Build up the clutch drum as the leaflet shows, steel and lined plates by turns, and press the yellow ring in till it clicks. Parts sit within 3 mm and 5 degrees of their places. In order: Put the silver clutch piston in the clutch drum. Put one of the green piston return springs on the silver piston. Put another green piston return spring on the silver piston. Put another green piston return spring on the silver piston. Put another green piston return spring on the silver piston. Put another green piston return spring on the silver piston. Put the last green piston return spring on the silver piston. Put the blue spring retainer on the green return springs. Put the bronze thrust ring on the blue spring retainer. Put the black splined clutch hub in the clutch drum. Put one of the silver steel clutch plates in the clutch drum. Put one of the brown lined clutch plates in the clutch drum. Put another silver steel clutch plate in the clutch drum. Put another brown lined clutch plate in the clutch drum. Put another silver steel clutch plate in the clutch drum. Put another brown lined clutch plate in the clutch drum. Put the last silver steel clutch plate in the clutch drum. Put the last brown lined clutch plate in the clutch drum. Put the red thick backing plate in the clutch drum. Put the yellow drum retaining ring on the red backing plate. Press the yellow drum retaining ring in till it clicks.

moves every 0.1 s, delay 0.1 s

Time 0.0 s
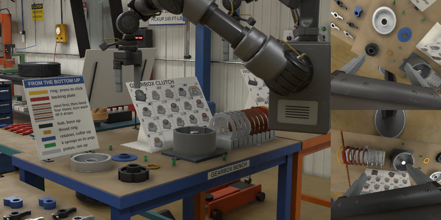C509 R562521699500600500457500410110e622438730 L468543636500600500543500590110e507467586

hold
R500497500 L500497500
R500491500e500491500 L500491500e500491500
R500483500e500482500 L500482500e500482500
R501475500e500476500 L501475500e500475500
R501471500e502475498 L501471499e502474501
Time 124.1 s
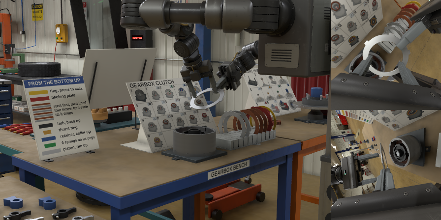C509 R547551703438550439536586535002e641498777 L538555695536587535591475468074e477482624

L504509503
L501504501500500500536
L500501500
L501501500
hold
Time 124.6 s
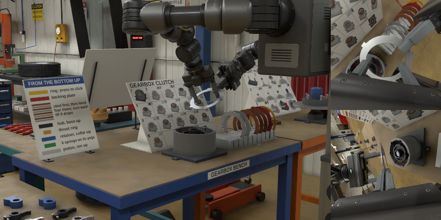C509 R547551703438550439536586535002e641498777 L539559696536587535591475468082e478484625

hold
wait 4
L500500500
R500499500500501501520
hold
hold
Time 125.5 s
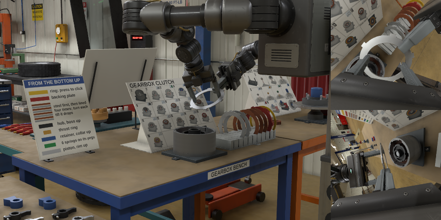C509 R547552703438550440536586535002e641498777 L539559696536587535591475467087e478484625

R501499500499500500500 L500500500500499500500
R501500500
hold
R505497504e505494502
R515491514e519488505
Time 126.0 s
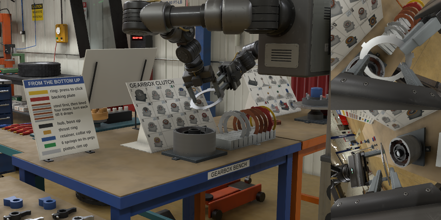C509 R547551703438550439536587534022e642498777 L539559697536587535592475468087e478484625

R523489522502500498500e527480507 L499501498499502502500
R525494523506500494500 L496504495497506505500e502491507
R524502522510500490500 L493508491495510509500e505487513
R524509523513500487500 L489510489494513511500e508485517
R526512526514500485500 L487511487493514513500
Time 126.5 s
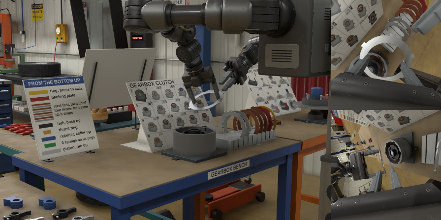C509 R558549713443560444543580542022e651486780 L538561694531591528590481461087e479480629

R528513527515500484500 L487512487493514513500
R529512528515499484500 L487511488493514513500
R530512528515499485500 L488512488493514513500
R528512527515500484500e491474498 L489511489492514513500
R525510524515500484500e482473495 L491509491492514513500
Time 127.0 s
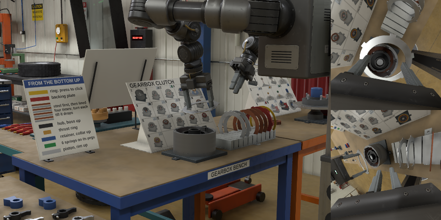C509 R571555727461584462560555558022e650475779 L531567688516598511581494441087e484476639

R520510520515500484500 L492508493493513512500
R517510517515500484500 L492511492495510510500
R517513516515500484500 L492516492497507507500
R519523518516499484500 L493523493
R518531517515499486500 L496524495
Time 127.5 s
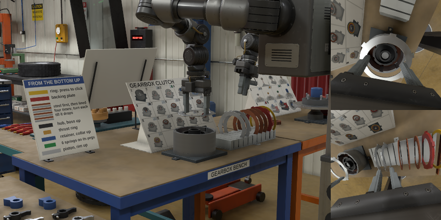C509 R580560735482597482570525567022e640466777 L528572685501600500570500429087e489475647

R513533512512500488500 L498516498
R507526507509500491500 L500506500
R503514502
hold
hold
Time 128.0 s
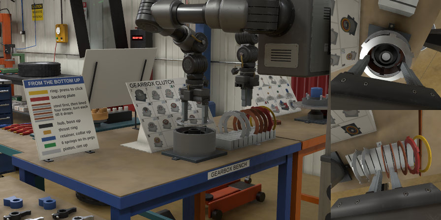C509 R585572741500600500572500570022e626470773 L526579684500600500570500428087e488480647

hold
L500500500
hold
hold
hold
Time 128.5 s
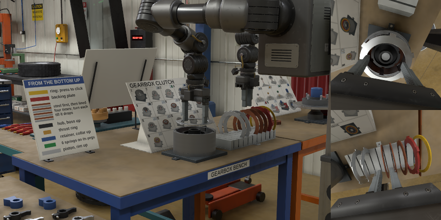C509 R585572741500600500572500570022e626470773 L527579684500600500570500428087e488481647

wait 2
L500499500
hold
R500506499 L500504500
R500515499e495510499 L501510500502500499500
R500520499e494514499 L501515501502500498500
R500519499500500500478e493513498 L500515501503500497500
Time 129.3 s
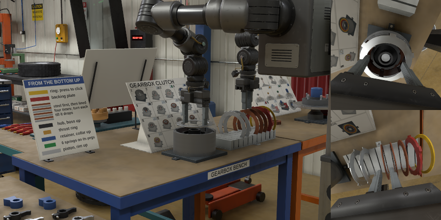C509 R585577740500600500572500570022e624473773 L527583684501600502570500428087e488484646

R500513499 L500512501
R500507500 L500508500
L501504499
L499501498
L498501498499500501500
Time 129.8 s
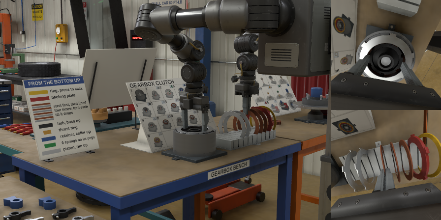C509 R585581740500600500572500570002e624476773 L527587684503600504570500428087e487487644

L498502499498500502500
L499504500497500503500
L500505500497500503500
L500504500
L500501500499500501500
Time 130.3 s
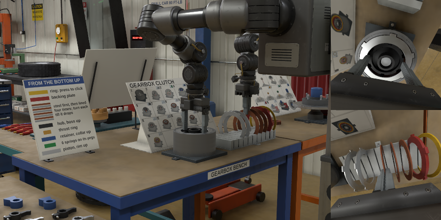C509 R585581740500600500572500570002e624476773 L527588684499600500570500428087e489487648

hold
hold
hold
L500500500500500500487
hold
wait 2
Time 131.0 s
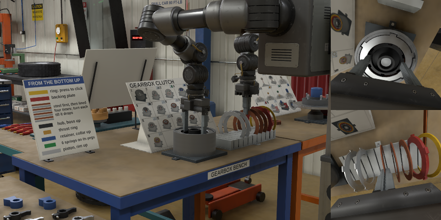C509 R585581740500600500572500570002e624476773 L526589684499600499570500428074e489488648

hold
R500490499 L501493500501498498500
R500476499 L502483500503495496500
R500462500 L503471502505492493500
R501454500499500501500 L506464504506489490496
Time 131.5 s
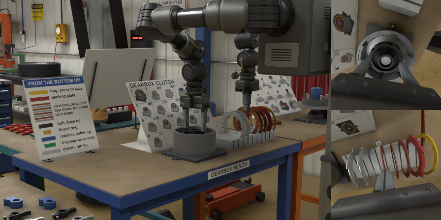C509 R585573740500600500572501570002e625470773 L527583684504600503574499432074e487485644

R503449502495500505500 L507464506506488489500
R504445504490500509500 L508470506506488488500
R500448501487500513500e559477508 L509476507506488488500e489492475
R492454492486500514500 L509479508506488489500
R485468485486500514500 L509477509506488489500
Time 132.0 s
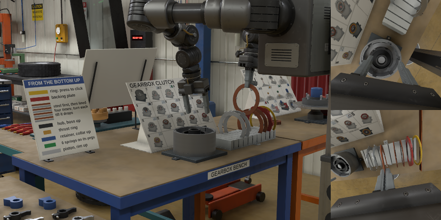C509 R585548740484598485570522568002e647457776 L531569688520597516585490448070e480479632

R481483482486500514500 L508474509506488488500
R477498478486500514500 L509472509506488488500
R471505473486500515500 L510472511506488489500
R466507468486500515500 L511475511506490490500
R464507465485500515500e489533503 L508479508505492492500
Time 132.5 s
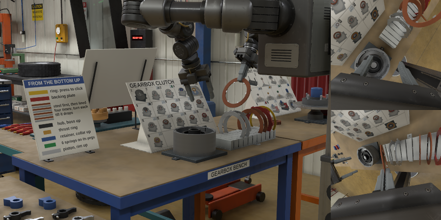C509 R573546728463585463561553559002e653468779 L536556692533589531591479464070e477479623

R462507463485500515500e488537503 L505486504503495494500
R461508463486501516500e486541501
R461509463486501515500e482544499
R462509464486500515500e482545497
R467509468487500513500e483543495
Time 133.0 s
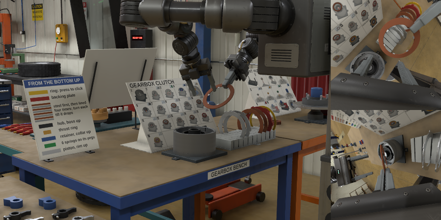C509 R554549710444562445545578543002e645487779 L537552694536587534591475468070e476479621

R474507474490501511500e486535494
R483504483493501507500
R492502491
hold
hold
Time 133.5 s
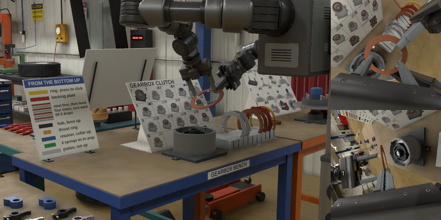C509 R547551703438550440536587535002e641497777 L537552693536587534591475468070e476479621

hold
hold
L501501501
L503506503
L506512506
L506515507
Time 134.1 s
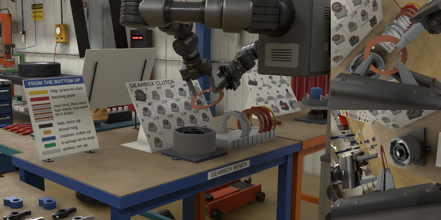C509 R547551703438550440536586535002e641497777 L537553694536587534591475468070e476479622

L506514506
L504509503
L502504501501499500540
hold
L500501500
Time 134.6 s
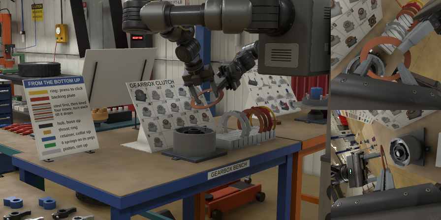C509 R547551703438550440536587535002e641497777 L539558696536586535591475468070e477484625

hold
R500499500500500501500
R500499500
hold
hold
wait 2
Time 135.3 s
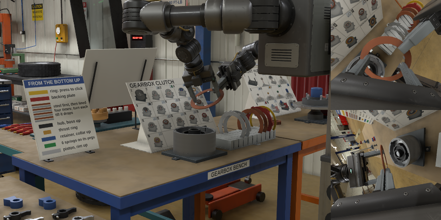C509 R547551703438550440536587535002e641497777 L539558697536586535591475468085e477484625

R500499500500500500520
hold
R501499500
hold
hold
R502499502
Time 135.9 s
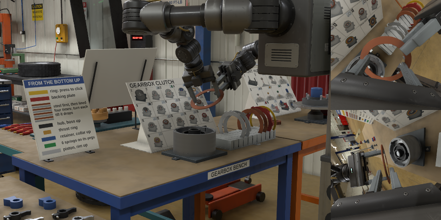C509 R547551703438550440536587535022e641497777 L539559697536586535591475468085e477484625

R510494510
R519490519501500499500 L500500499499501501500
R522494521505500495500 L497503496497504504500
R520502517509499491500 L494507493496509508500
R515509514512500487500 L490510490494512511500e506486516
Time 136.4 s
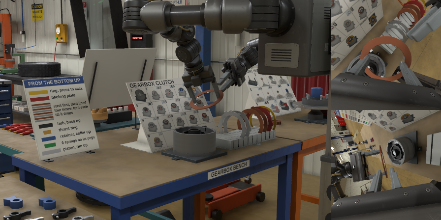C509 R554549710440555442539584538022e648493779 L539559696534588532591477466085e478483626

R513512513514500485500 L487512488493513512500e508484519
R512513512515500485500 L486512487493514513500
R513513513515500485500e475468495 L487512487493515513500
R513512512514500485500e471471492 L488511487493514513500
R512512512514500485500 L488511488493514513500
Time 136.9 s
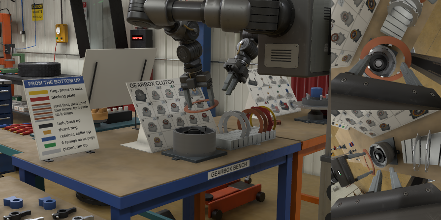C509 R561555717458581459558559556022e639477778 L532566689519597514583491445085e482476636

R512514511515500485500 L490510490493514513500
R510515511515500485500 L492508493493513513500
R510518510515500484500 L493510493494511511500
R510520509514500484500 L493514492495509508500
R508522507514500485500 L493521493497505504500
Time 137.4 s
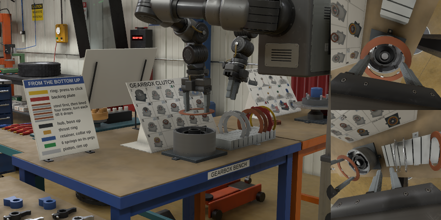C509 R566562722478595479569530566022e625470773 L528571685502600502572499430085e488474645

R506522505514500486500 L494525494
R504519503513499487500 L497520496
R503514502511499490500e466498478 L499510499
R502508501507500494500e477497483
hold
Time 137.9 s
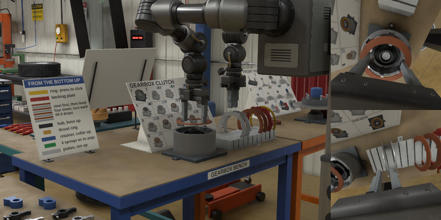C509 R568572724499600500572501570022e604468761 L526579684500600500570500428085e488480647

hold
hold
hold
hold
R500500500 L500500499
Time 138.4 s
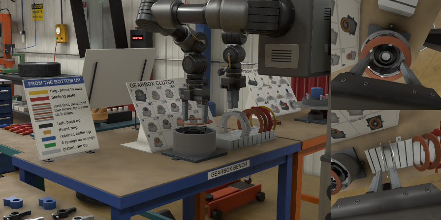C509 R568572724500600500572500570022e604468760 L526579684500600500570500428085e488480647

hold
hold
hold
L500500499
hold
hold
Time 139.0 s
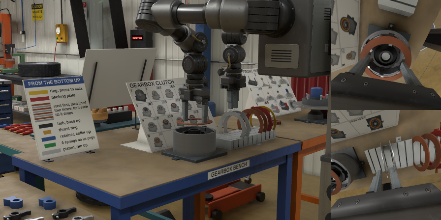C509 R568572724500600500572500570022e604468760 L526579683500600500570500428085e488481647

hold
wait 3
R500509499 L500506500501500501500
R500518499 L501513501
R500522499 L501518501501499501500
R500518500500500500478 L500517502e503510504
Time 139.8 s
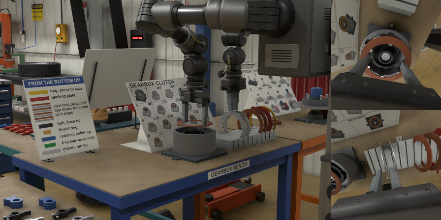C509 R568576724500600500572500570022e603473760 L527582684499600501570501428085e489484647

R500511500 L500513501
R500505500 L500508500
L501505499
L500503500
L500502500
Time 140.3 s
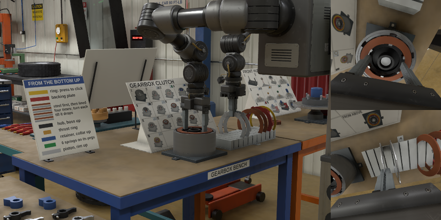C509 R568580724500600500572500570003e602475760 L527587684499600501570501429085e489486648

L500502500
L500502500
hold
hold
hold
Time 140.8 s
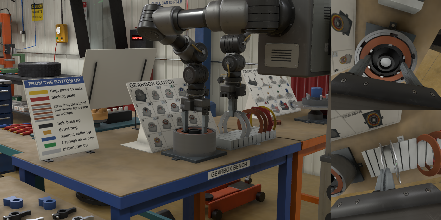C509 R568580724500600500572500570002e602475760 L527589684499600501570501429085e489487648

hold
hold
hold
L500499501
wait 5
L500500500500500500490
L500500500500500500490
L500500500500500500490
hold
L501500499500500500495
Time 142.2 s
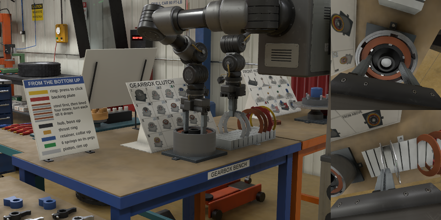C509 R568580724500600500572500570002e602475760 L526589684499600501570501429075e489487648

hold
R500494499 L501496500501499499500
R500480499 L501486501502496496500
R500466500 L502475502504493493500
R501457500499500501500 L505465503505490491500
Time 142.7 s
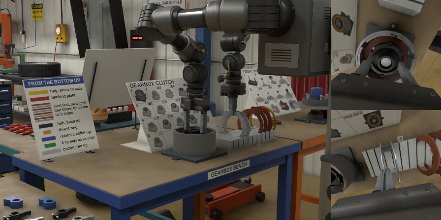C509 R568576724500600500572500570002e603470760 L527585685502600503573500431070e487485645

R503456501496500503500 L508463504506489489504
R504457503492500508500 L508467506506488489500
R504462504488500512500e553483526 L508475507505488489500
R500464501486500515500e556488525 L508479509505488488500
R496469496485500515500e550498521 L509478509506488488500
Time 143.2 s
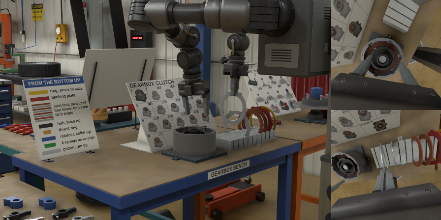C509 R569556725488599489571516569002e622460769 L530570687518597514584493446074e481480633

R492480491485500514500 L510475508506488488500
R490492488486500514500 L510472508506489489500e492493481
R485498486486500515500 L510471509506489489500
R482500484486500515500 L510473511506489490500
R480502481486500514500 L509479508505491491500
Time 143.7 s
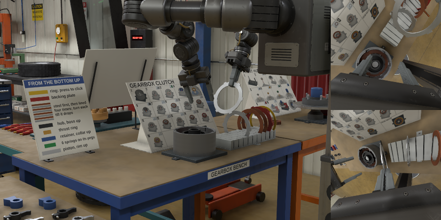C509 R565549720467589468564546562002e636466776 L534558691530591527590482460074e478478625

R478503479486500514500 L505485506503494494500
R477503477486500515500 L502492502502497496500
R476503477486500515500
R477503478486500515500
R479503480487500514500
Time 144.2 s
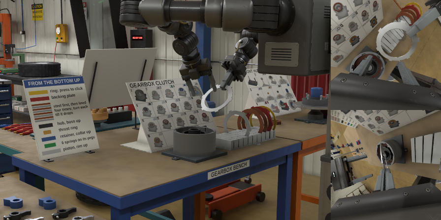C509 R553550709447566447547575546002e641488778 L537552693536586535591475468074e476478621

R483503482489500511500e500533497
R488502487492501508500e499523497
R493501492e498512498
Re501503500
hold
